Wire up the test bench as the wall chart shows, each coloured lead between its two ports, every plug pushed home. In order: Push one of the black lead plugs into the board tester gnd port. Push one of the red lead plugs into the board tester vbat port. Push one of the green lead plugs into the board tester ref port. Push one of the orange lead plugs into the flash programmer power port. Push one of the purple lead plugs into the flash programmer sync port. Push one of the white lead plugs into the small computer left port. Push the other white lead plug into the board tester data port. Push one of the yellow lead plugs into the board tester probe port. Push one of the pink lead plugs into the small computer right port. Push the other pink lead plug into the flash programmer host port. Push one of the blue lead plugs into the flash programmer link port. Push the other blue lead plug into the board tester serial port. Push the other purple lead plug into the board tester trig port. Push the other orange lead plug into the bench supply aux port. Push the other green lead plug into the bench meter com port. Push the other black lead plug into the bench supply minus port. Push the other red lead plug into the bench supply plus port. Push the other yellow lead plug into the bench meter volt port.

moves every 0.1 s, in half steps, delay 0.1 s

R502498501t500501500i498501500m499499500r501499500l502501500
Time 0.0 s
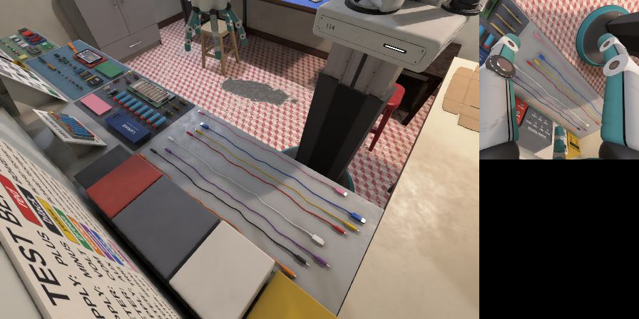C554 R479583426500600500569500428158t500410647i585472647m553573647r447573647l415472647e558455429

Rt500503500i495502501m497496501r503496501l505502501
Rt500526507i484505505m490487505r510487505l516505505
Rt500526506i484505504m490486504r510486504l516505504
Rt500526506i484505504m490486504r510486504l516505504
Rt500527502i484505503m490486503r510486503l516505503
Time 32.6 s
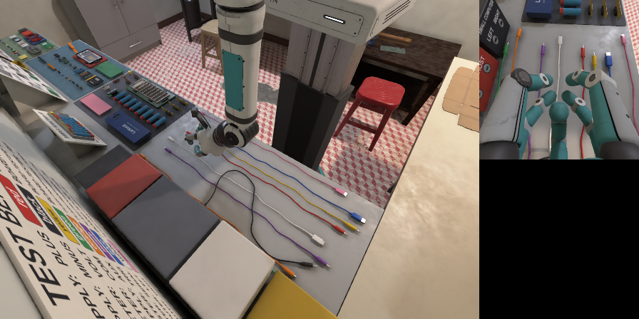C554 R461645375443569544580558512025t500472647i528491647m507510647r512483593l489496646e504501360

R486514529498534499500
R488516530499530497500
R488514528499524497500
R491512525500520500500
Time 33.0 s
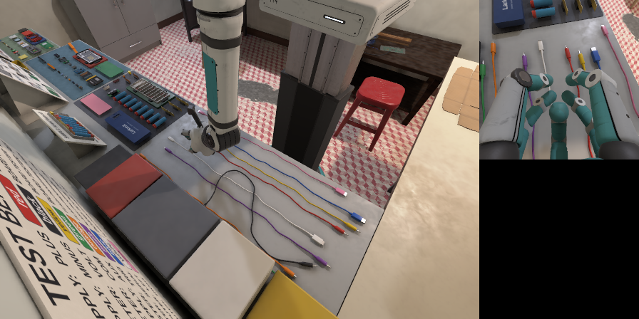C554 R458648381457571556581557490025t500472647i528491647m507510647r512483593l489496646e498504363

R493508519500514500500
R495506513500508500500
R497502509
hold
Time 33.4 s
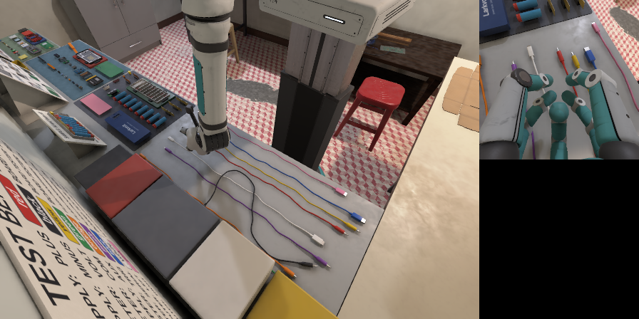C554 R457651385464571561580557481025t500472647i528491647m507510647r512483593l489496646e494507365

hold
hold
R498504518
R492510535498500499500
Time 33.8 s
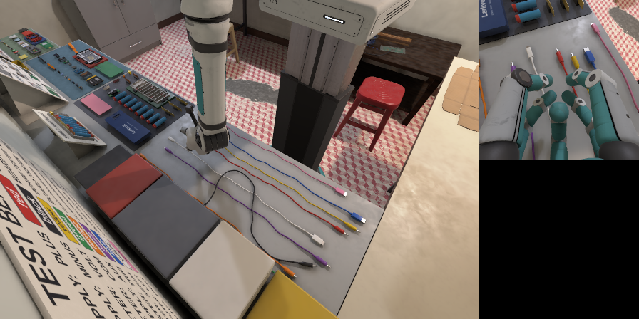C554 R456651385464571561580557481025t500472647i528491647m507510647r512483593l489496646e494507366

R487516557
R481520567496500499500
R478530564
R476536551
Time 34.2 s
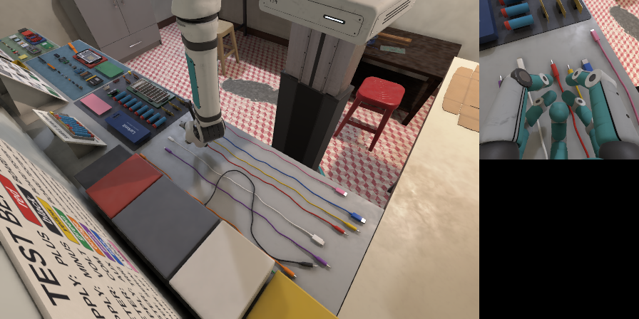C554 R453655397465572560580556480025t500472647i528491647m507510647r512483593l489496646e488509371

R478536533
R483530518
R490522509
R493514508
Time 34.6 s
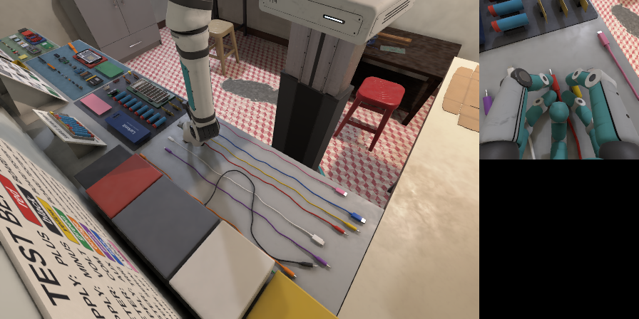C554 R449663403465572560581556480025t500472647i528491647m507510647r512483593l489496646e483516376

R496508505
R499506504
Rm499503501l498501501
Rm498505501l496503502
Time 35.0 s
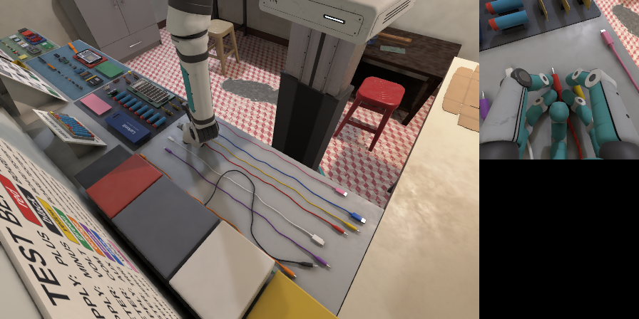C554 R448664403464572560580556480024t500472647i528491647m508507646r512483593l490495646e482518376

Rm498507502l494504502
Rm499508503
Rm493500500l502506500
Rm493500500
Rl502506499
Rl502506499
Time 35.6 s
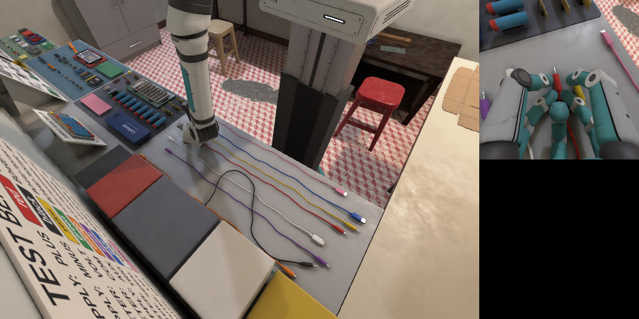C554 R448664404464572560580556480022t500472647i528491647m506507646r512483593l492497646e482518376

hold
hold
hold
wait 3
R501498503
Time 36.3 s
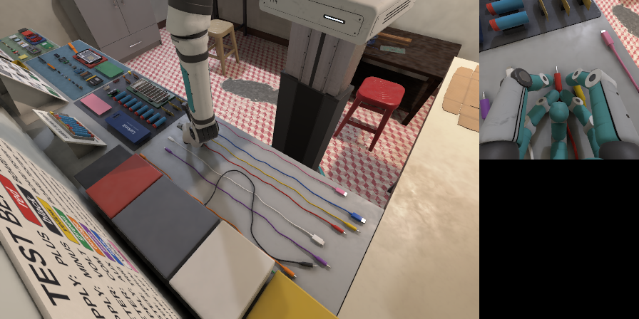C554 R448664403464572560580556480022t500472647i528491647m506506646r512483593l493497646e482518376

R501490503
R501480503l502500499
R501472503m496500499l503498498
R501474503
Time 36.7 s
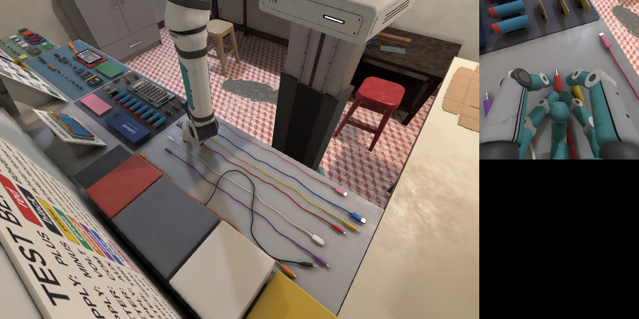C554 R448661404464572560580556480023t500472647i528491647m503509647r512483593l491500647e482516376

R501482503
R501490503
hold
Rl500501500
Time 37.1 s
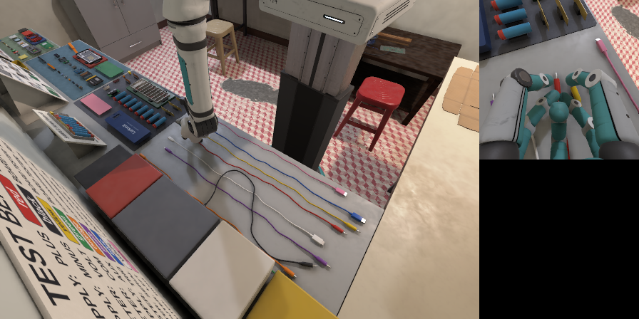C554 R448658404464572560580556480023t500472647i528491647m501510647r512483593l494497645e482512377

hold
Rm506500501l496499501
hold
Rl496499501
Rm503502500
hold
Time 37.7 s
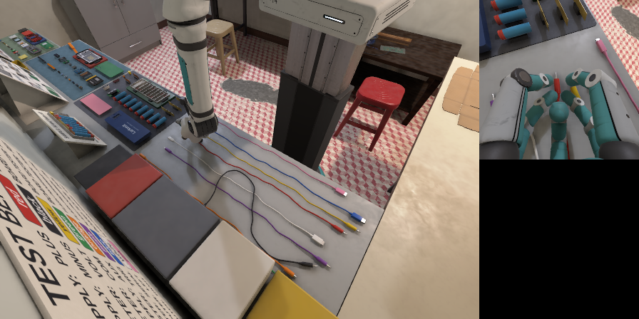C554 R448658404464572560580556480024t500472647i528491647m507510648r512483593l490496646e482512377

Rm501501499l499500500
Rm500500499
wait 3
R503494499
R504488495
R508484484499502502500
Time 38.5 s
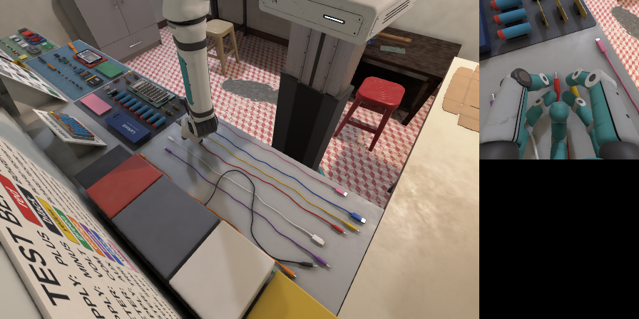C554 R448658403464572560580556480025t500472647i528491647m507510646r512483593l489496646e482512376

R512482472499504502500
R517478457502504501500
R523478447502506501500
R523482445500506500500
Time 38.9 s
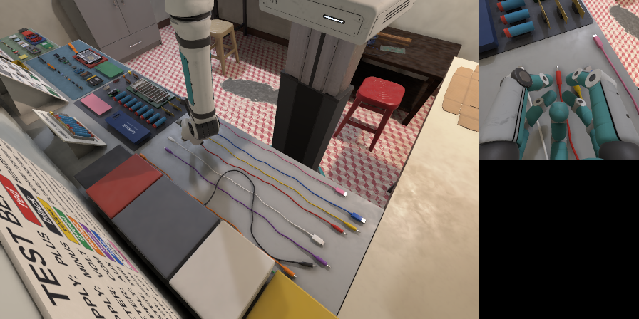C554 R450654397465571561579557479025t500472647i528491647m507510646r512483593l489496646e486509373

R520486450500506500500
R514490465
R510494478500504500500
R505496491
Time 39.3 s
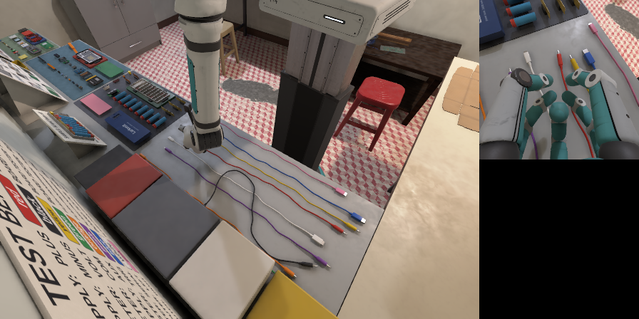C554 R455651387467571562578557476025t500472647i528491647m507510646r512483593l489496646e492508367

hold
R501498503500500500500
hold
R499500504
